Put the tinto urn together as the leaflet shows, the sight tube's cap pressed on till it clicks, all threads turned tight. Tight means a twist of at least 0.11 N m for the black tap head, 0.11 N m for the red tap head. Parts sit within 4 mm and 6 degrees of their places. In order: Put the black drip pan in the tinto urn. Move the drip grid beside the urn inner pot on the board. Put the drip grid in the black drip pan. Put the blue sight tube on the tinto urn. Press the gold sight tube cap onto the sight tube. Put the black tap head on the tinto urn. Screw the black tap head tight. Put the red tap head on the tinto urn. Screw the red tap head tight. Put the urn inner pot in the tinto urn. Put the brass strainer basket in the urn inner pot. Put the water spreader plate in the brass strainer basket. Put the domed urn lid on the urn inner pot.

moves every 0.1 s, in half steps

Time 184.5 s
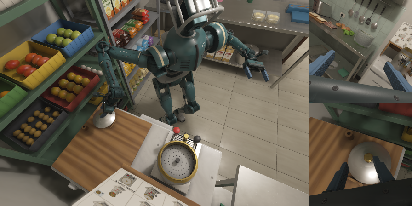C557 R404685356436577493488499599055e417628429 L648664391497507400403475501110e637674519

R454524535500518502500
R473514520500510502500
hold
R498500500500502500500
hold
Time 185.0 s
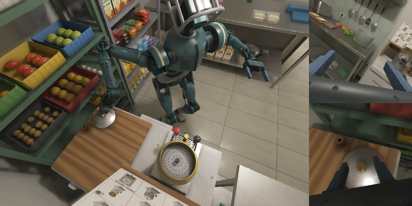C557 R399688360435576497495499600055e418628432 L648664391497507400403475501110e637674519

hold
R500510498
R498524496
R496538496
R496542498e495512492
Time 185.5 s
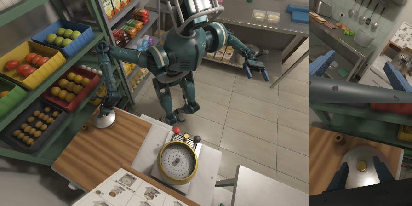C557 R399694359435576497495499600055e417628430 L648664391497507400403475501110e637674519

R496540500
R500534500
R500522500
hold
hold
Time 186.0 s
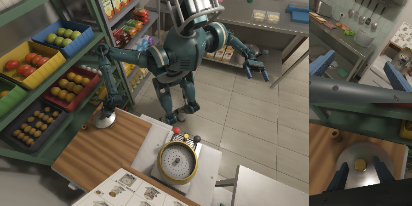C557 R398700359435576497494499600055e416630428 L648664391497507400403475501110e637673519

R500500500500500500460
R500500500500500500460
R500500500500500500460
R500500500500500500460
R500500500500500500467
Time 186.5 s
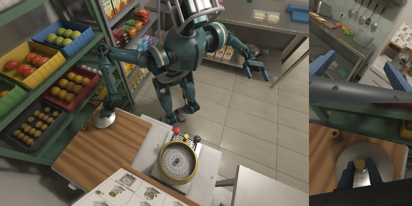C557 R398700359435576497494499600028e416630428 L648664391497507400403475501110e637673519

hold
hold
hold
R504478498500498500500
R510454495500496500500e503494516
R529434482500488500500e503492510
